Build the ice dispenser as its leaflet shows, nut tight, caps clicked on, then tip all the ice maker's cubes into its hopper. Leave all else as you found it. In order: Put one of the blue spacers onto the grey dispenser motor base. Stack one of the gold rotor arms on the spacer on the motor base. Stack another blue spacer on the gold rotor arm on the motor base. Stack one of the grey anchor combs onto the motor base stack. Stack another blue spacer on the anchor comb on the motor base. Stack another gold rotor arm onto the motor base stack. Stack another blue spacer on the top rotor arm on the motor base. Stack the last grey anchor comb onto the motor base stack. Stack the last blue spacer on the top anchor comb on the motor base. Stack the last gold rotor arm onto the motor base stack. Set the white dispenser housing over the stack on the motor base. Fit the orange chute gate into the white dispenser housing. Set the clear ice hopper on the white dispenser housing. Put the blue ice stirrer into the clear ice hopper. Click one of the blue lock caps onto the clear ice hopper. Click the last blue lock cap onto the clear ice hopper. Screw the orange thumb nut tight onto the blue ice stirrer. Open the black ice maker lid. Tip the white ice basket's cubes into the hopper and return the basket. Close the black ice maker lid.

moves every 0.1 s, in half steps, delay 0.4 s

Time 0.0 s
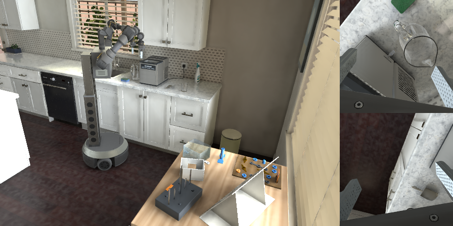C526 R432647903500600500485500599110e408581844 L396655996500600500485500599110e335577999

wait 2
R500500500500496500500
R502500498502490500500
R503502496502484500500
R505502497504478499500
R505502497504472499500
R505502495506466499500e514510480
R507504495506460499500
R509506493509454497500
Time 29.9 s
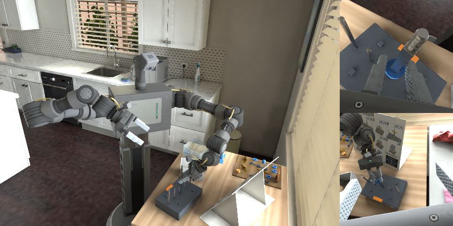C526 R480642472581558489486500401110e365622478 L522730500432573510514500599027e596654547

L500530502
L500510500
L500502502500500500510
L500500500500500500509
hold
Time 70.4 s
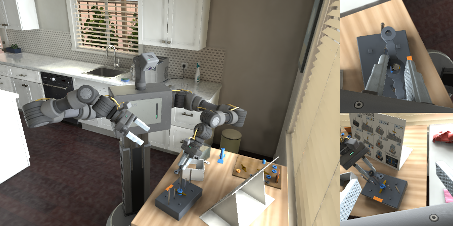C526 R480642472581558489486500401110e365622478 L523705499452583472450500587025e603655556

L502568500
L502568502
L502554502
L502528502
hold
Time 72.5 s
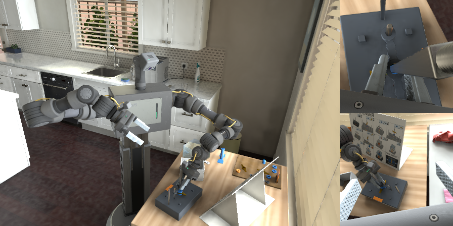C526 R480642472581557489486500401110e365622478 L523737499452583472450500587025e601676559

hold
hold
hold
hold
hold
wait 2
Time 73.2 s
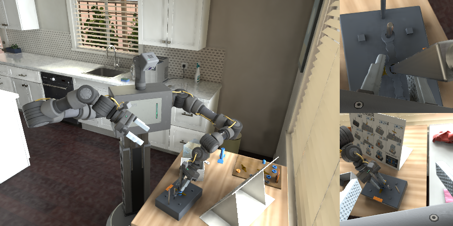C526 R480642472581558489486500401110e365622478 L523738499452583472450500587036e601676559

hold
L506456503500496500500
L517416507500492500500
L550416519498484502500
L579448534498478502500
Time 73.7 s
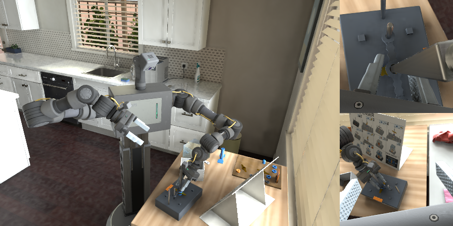C526 R480642472581558489486500401110e365622478 L523738499452583472450500587036e601676559

L602476544498474502500
L608490545498474502500
L610500543499474504500
L606500542497474504500
L608500543498474502500
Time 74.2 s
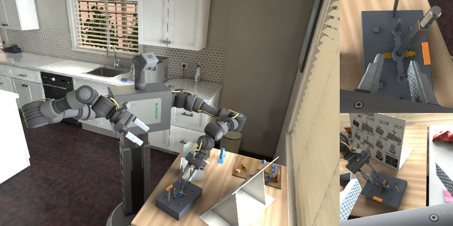C526 R479642472581557489486500401110e365622478 L534723503455583465440501580036e608668567

L606498544498476502500
L610500545498476502500
L610500545498476502500
L610500543498474502500
L606502544498474502500
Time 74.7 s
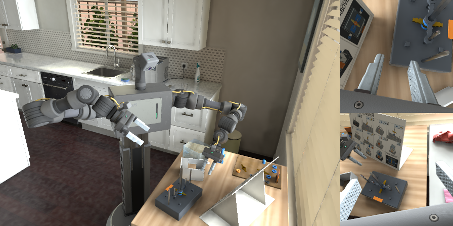C526 R480642472581557489486500401110e365622478 L564722516464581453422500562036e618663602

L606506544498474502500
L608510543498476500500
L608516543498476500500
L608522545498474500500
L608524545496474499500
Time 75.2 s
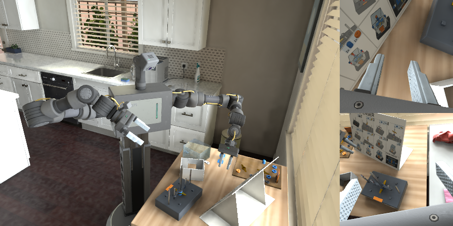C526 R480642472581557489486500401110e365622478 L592723527474579445410500543036e617657626

L606526544496474499500
L606526544496474499500
L606528544498474500500
L608526545498476500500
L606526542496476499500
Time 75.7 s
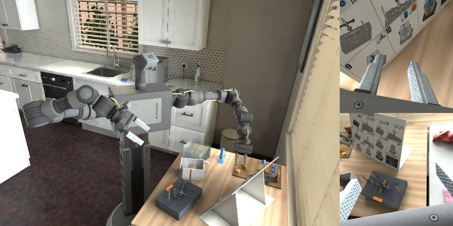C526 R480642472581558489486500401110e365622478 L617727537485578439403501525036e615653636

L606528544496474499500
L604526544496474499500
L604526544498474500500
L606528544498474500500
L608528545496474499500
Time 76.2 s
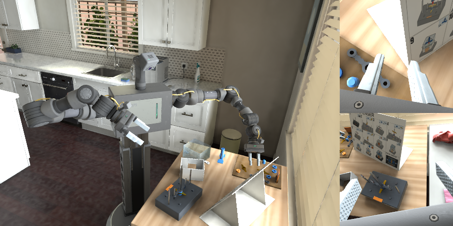C526 R480642472581558489486500401110e365622478 L645734548499576435400501503036e614651640

L608528545496474499500
L608526547498474500500
L598524543498476500500e508538455
L564516527498484498500
hold
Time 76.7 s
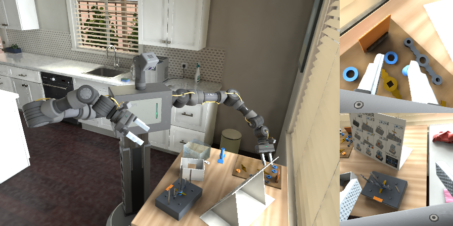C526 R480642472581557489486500401110e365622478 L672741560513574434402500481036e615656637

hold
L498496500
hold
L498514498
L495538491500500502500
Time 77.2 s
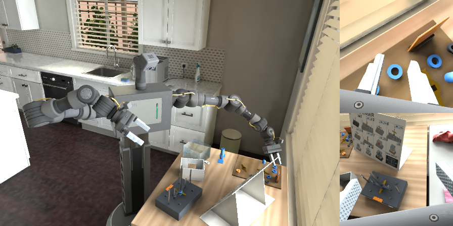C526 R480642472581558489486500401110e365622478 L688746567522573435405500468036e616663629

L494556487
L495558491
L498544498
L500526500
L500510500
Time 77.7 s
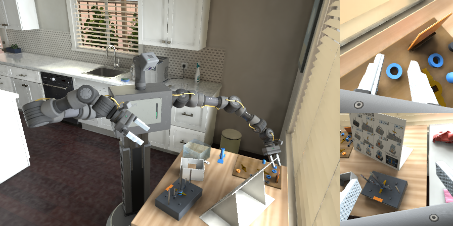C526 R480642472581557489486500401110e365622478 L687750566522573435405500468036e616665627

hold
hold
L500500500500500500486
hold
hold
